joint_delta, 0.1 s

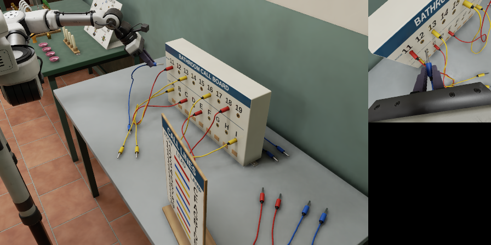R joints -82 100 84 119 -99 -56 -4, 735 84 260, 47 -31 -83, -56 -83 -1, 14. Torso joints 687. Base. Camera 152 -1014 885, 44 66 -60, 82 -57 -2

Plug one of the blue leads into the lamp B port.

R543566537545625532204486 B500500500
